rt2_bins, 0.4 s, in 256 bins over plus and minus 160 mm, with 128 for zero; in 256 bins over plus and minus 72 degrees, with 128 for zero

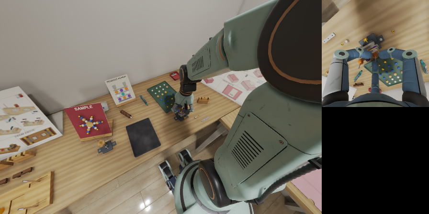R 292 -87 88, 0 -1 -100, 86 52 -1, 19, tips 0 -18 133, 15 9 132, -16 9 133. Base. Head -28 55. Camera 44 176 605, 51 -27 -82, -47 -88 0

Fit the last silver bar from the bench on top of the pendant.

0 128 127 146 128 128 128 215 128 126 128 129 129 128 127 129 128 128 128 128 128 128
